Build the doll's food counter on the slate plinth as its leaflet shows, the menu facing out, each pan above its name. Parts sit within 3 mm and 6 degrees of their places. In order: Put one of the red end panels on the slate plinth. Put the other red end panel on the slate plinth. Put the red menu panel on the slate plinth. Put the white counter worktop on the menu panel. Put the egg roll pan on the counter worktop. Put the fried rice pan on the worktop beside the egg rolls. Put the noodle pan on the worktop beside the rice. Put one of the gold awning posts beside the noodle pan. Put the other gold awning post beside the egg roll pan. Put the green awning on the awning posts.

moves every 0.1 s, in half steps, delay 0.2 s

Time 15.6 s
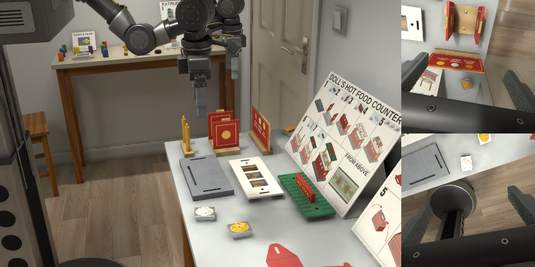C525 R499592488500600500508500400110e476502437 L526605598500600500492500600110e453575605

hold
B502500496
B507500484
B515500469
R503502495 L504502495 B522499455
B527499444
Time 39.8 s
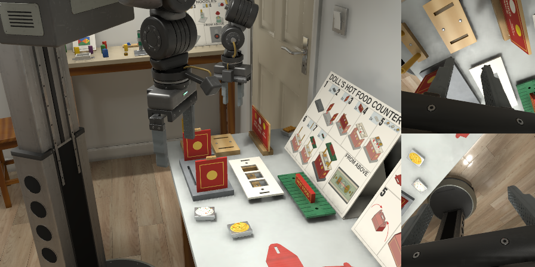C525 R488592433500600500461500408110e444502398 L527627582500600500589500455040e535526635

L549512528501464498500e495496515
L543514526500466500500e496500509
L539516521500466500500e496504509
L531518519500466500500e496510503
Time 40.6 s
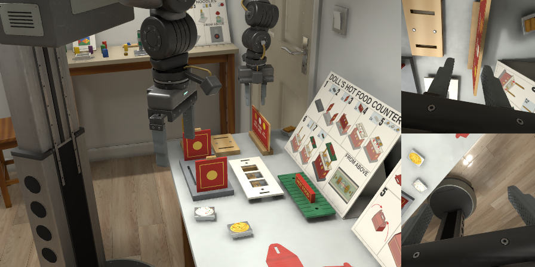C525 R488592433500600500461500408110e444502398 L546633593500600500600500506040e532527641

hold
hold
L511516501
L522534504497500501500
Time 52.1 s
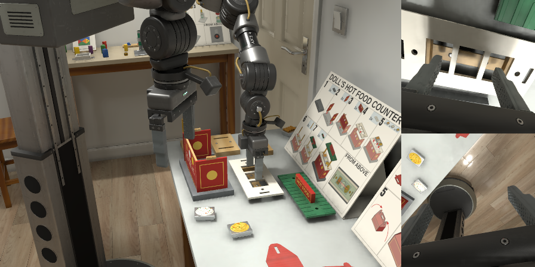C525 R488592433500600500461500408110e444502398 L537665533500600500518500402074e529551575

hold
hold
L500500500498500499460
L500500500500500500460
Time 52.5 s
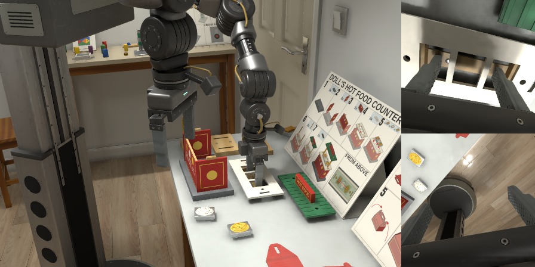C525 R488592433500600500461500408110e444502398 L537668533500600500518500402074e527554574

L500500500500500500460
L500498500500500500460
L499498502500500500460
L500500500500500500490
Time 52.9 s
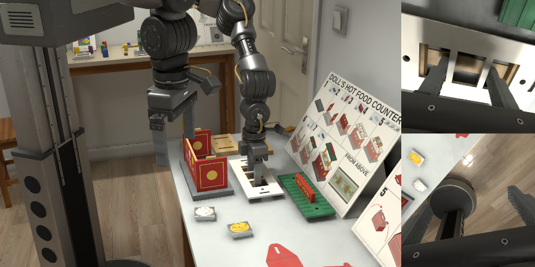C525 R488592433500600500461500408110e444502398 L537668533500600500518500402054e527554574

L500500500500500500490
L500500500500500500490
hold
hold
hold
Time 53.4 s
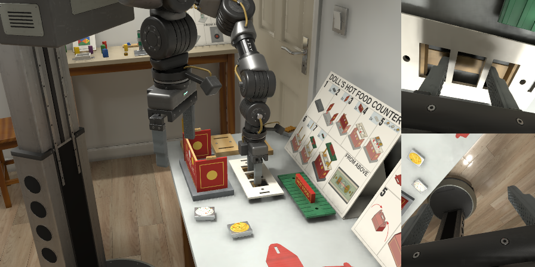C525 R488592433500600500461500408110e444502398 L537668533500600500518500402054e527554574

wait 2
L500482500
L500464500
L499444502
L496432503
L488414503
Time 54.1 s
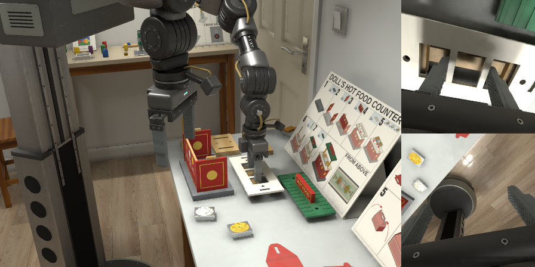C525 R488592433500600500461500408110e444502398 L537664533501600500518500402054e529551576

L473402505
L454408508
L431424513e518454518
L412448517502498501500e508474506
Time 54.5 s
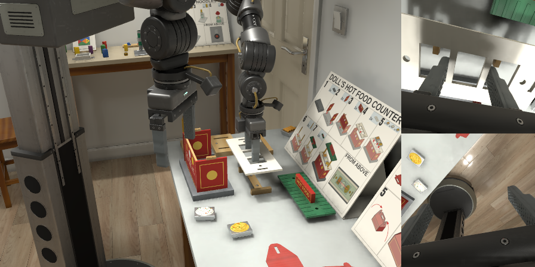C525 R488592433500600500461500408110e444502398 L533644534501600500518499402054e537537583

L399468520e501496498
L395494520e493518488
L400512518499498502500e487530480
L427520513
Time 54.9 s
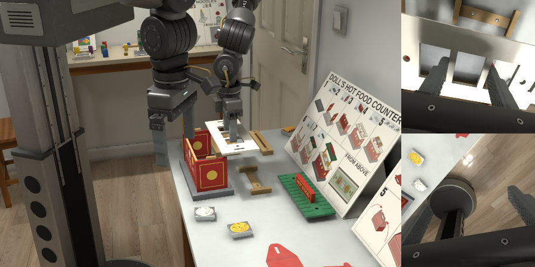C525 R488592433500600500461500408110e444502398 L514634537501600500519500402054e537535583

L455522509
L479516506502500501500
L493506501
hold
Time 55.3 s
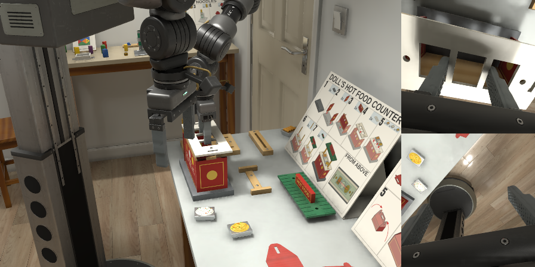C525 R488592433500600500461500408110e444502398 L500638540501600500520500402054e535540581

hold
L500500500
L500502500
L502504501500498500500
L502506501
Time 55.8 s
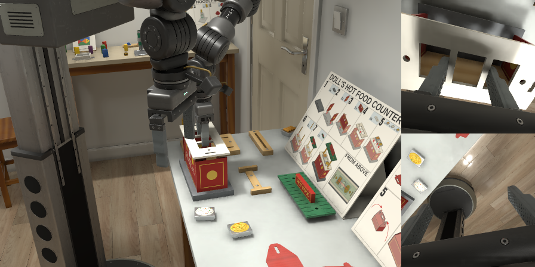C525 R488592433500600500461500408110e444502398 L500639540501600500520500402054e535541580

L500510500
L498512499
L498510499
L500510500
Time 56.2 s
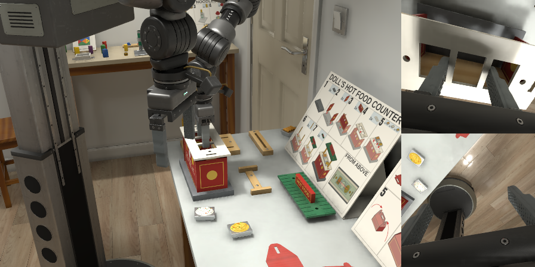C525 R488592433500600500461500408110e444502398 L500641540500600500521500402054e534542581

L502508501
hold
hold
L500500500
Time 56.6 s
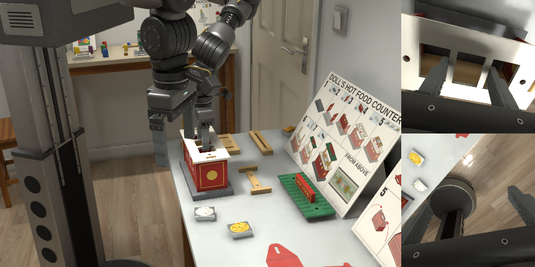C525 R488592433500600500461500408110e444502398 L500642540500600500521500402054e534543581

hold
hold
hold
L500500500500500500516
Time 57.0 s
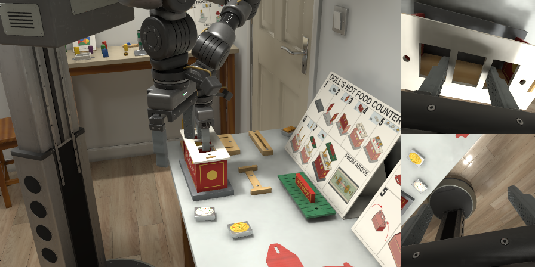C525 R488592433500600500461500408110e444502398 L500642540501600500521500402054e534543581

hold
hold
hold
hold
L499488502
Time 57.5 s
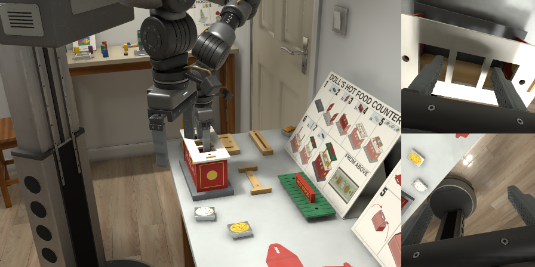C525 R488592433500600500461500408110e444502398 L500642540500600500521500402070e534543581

L499474502500500500510
L505468509500508500500
L509468518500520500500
L521472539500528500500
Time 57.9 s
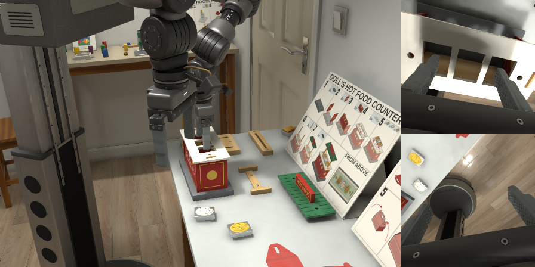C525 R488592433500600500461500408110e444502398 L500639540501600500520500402080e535541581

L534478563500534500500
L544488579500532500500
L552496585499528502500
L555502587499526502500e505474607
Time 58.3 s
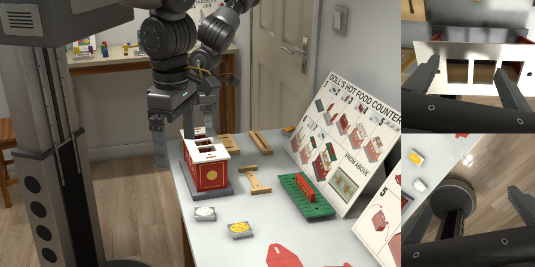C525 R488592433500600500461500408110e444502398 L507633552501600500495500400080e539534595

L561506585500526500500e499474602
L564508583500524500500e492478598
L565512581500522500500e486482591
L570514576500522500500
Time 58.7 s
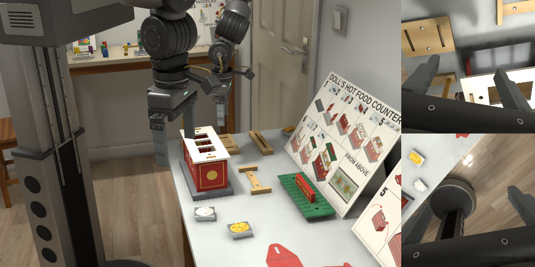C525 R488592434500600500461500408110e444502398 L518634569500600500478500402080e540530612

L573516574500522500500
L575518570501522498500
L577520566501522498500e480508550
L580522564500522500500
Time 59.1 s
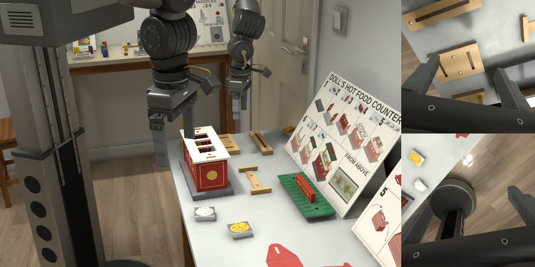C525 R488592433500600500461500408110e444502398 L533637585500600500463499407080e536527630

L581524562500522500500
L584526557500522500500
L586528551501522498500e499518493
L588530548501524498500e500526482
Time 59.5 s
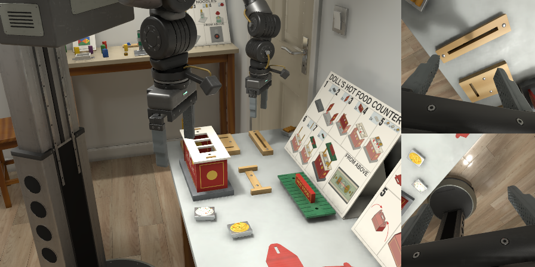C525 R488592433500600500461500408110e444502398 L551642599499600500448499415080e533528638

L585534544500526500500
L581538540500530500500
L575544534501532498500
L556542523501530498500
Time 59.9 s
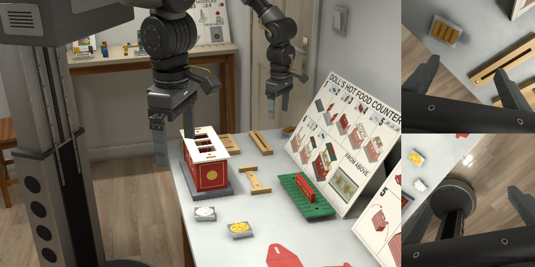C525 R488592433500600500461500408110e444502398 L572650610499600500431499428080e534535630

L532536511501526498500
L513522504501518498500
L503508499
L500502500
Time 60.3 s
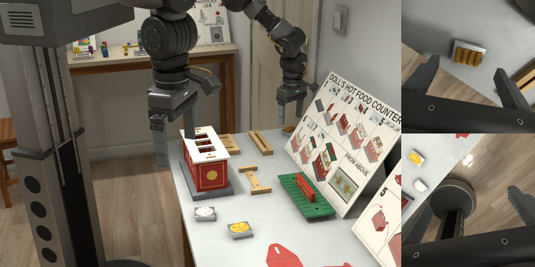C525 R488592433500600500461500408110e444502398 L580658614499600500418499443080e534545618

hold
hold
L498514499
L497526501499498497500
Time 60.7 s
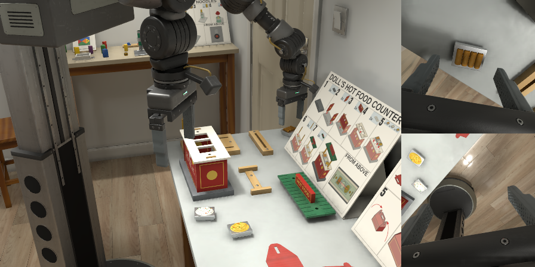C525 R488592433500600500461500408110e444502398 L580658614499600500418500443080e534545618

L496532498
L500532500
L500530500500500500500
L500526500
